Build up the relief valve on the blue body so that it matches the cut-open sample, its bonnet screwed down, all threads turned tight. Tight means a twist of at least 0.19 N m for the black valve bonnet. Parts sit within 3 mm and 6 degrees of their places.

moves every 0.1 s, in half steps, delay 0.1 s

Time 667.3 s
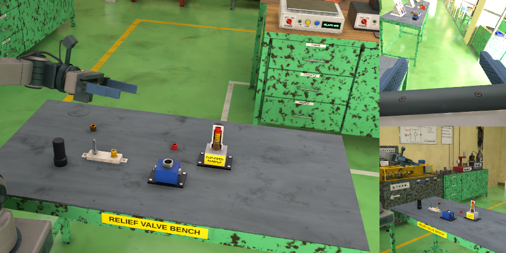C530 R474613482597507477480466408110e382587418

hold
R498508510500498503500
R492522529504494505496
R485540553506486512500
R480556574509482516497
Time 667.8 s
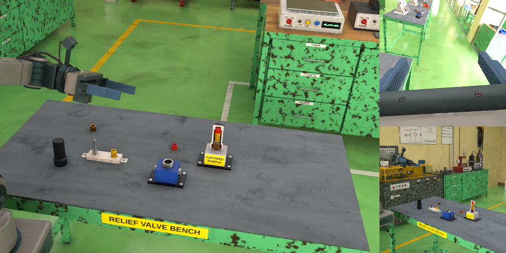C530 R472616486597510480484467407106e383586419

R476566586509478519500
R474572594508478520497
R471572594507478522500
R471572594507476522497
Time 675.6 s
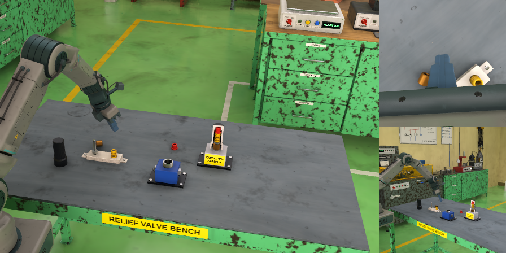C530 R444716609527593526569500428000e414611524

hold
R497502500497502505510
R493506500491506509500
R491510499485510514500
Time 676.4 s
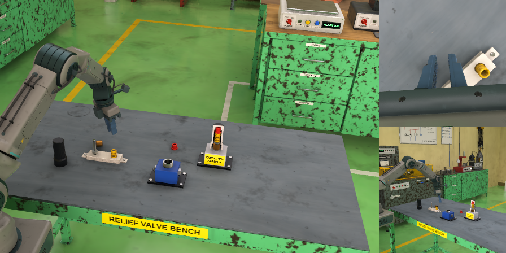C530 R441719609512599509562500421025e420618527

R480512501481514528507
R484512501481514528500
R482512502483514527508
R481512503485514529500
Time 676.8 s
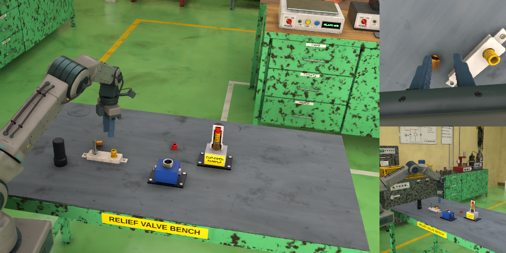C530 R436722610489599494552500415040e427632533

R482510502485514529507
R483510503485512529500
R483510503486512527503
R486508502490510522500
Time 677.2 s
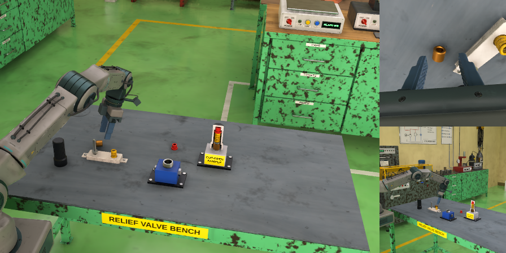C530 R433724610471595486545500410050e429642536

R489504502492508514500
R494502501497504508500
hold
hold
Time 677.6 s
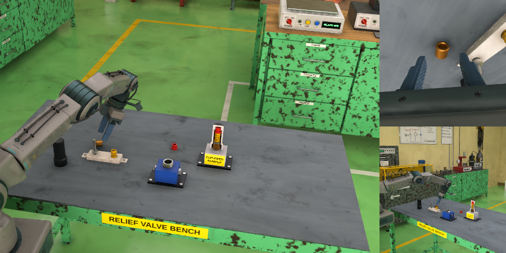C530 R431725611461591483540500408050e430650538

hold
R500500500500504500500
R502502501498512499500
R503506500498520499500
R504510498500526500500
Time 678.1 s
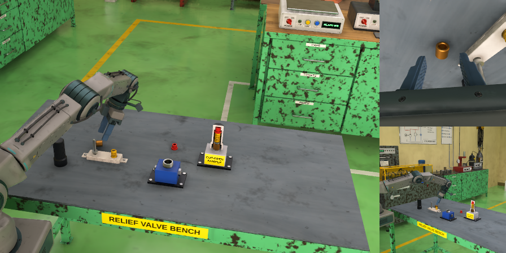C530 R431725611461591485535499406050e431649537

R504510498502526501500
R503512500500524500500
R503518500500516500500
R500524500500510500500
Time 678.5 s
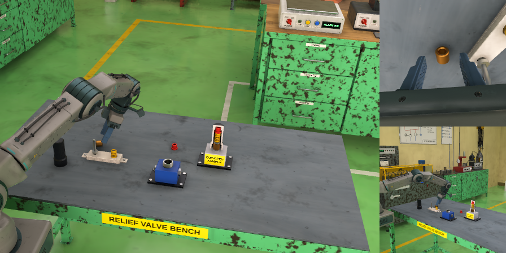C530 R432727610459591492519500402050e434646535

R500528500
R500528500
R500518500
hold
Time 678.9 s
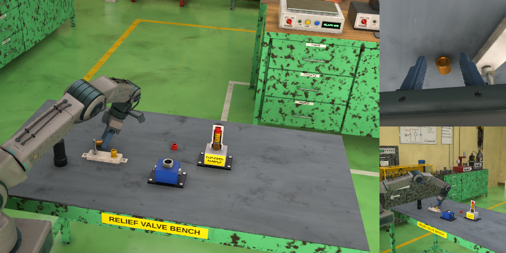C530 R432734610458591493514499401050e435648535

hold
R500500500500500500460
R500500500500500500460
R498500499500500500460
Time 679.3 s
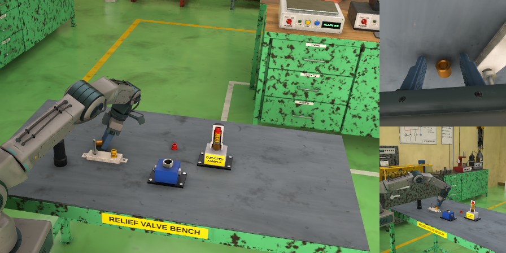C530 R432734610458591493514499401023e435648535

R498498499500500500477
hold
hold
R500500500
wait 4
R500480500
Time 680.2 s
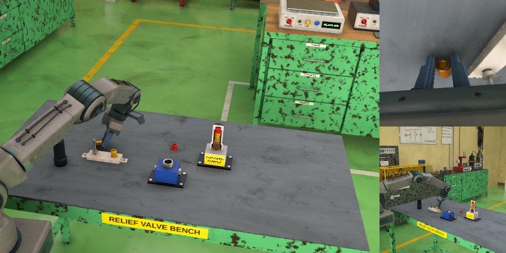C530 R432734610458591493514499401023e435648535

R501458498501500498500
R509434491501502491500
R519422484503504482500
R527430475504504473500
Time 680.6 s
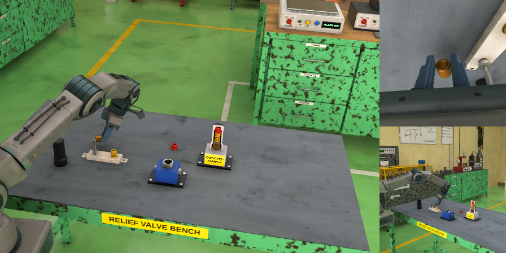C530 R433726610461592494514500401023e434642533

R532448469503506468500
R535464468502506465500
R536472469502506465500
R535480468502508465500
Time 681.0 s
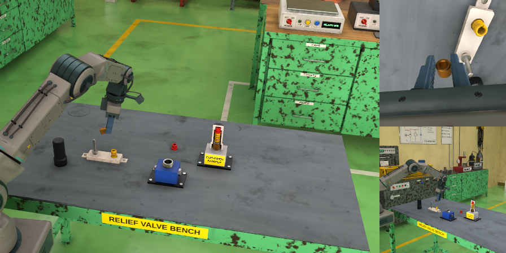C530 R439714604482598498510500400023e429623526

R536484466501508464500
R536488466501506464500
R533490467501506464500
R534492465501508464500
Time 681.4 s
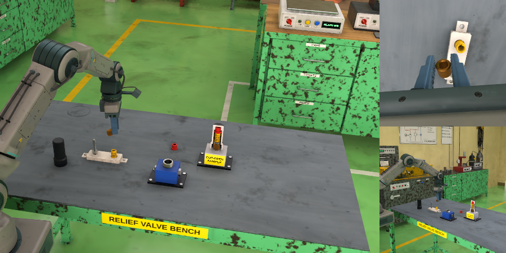C530 R448711596511599500504500400023e418610521

R536492466501508464500
R536494466498506464500
R534496465498506464500
R534496465498508464500
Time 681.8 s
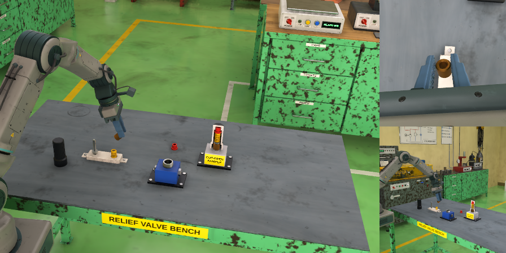C530 R455710589536593499499499400023e409605520

R534494465498508464500
R533494467498506464500
R531494466496506463500
R532492464496508463500
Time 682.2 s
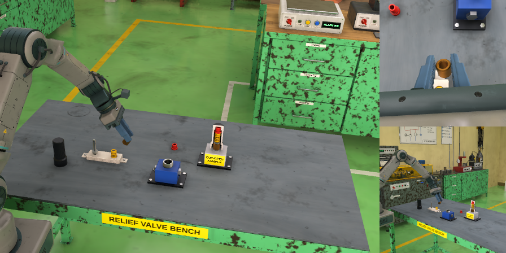C530 R462709582556583496494500400023e401604522

R532492464496508463500
R532494464496508463500
R530492465495506465500
R528492466495506465500
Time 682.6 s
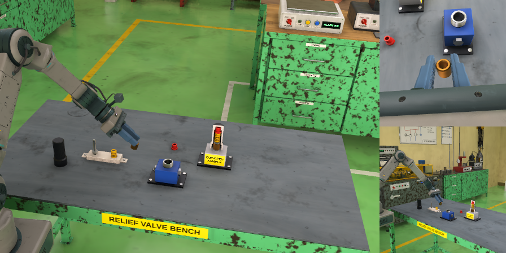C530 R469707575576565491488500401023e391607527

R527492468496506468500
R520494475496506475500
R514494483495504482500
R509498491498502489500
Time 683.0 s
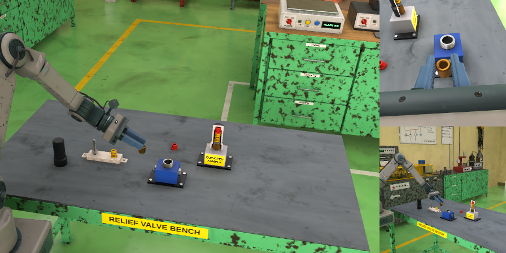C530 R474706568588546486484500401023e384613532

R502500497
hold
hold
R518504495
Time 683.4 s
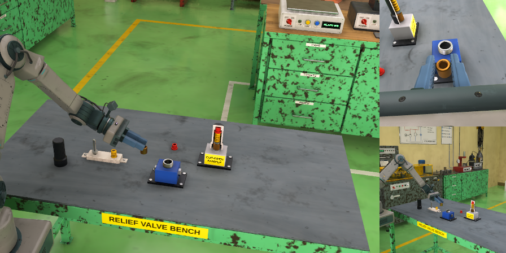C530 R475706567590542485483500401023e383615533

R538508490
R555510487500500503500
R561508486
R561508486
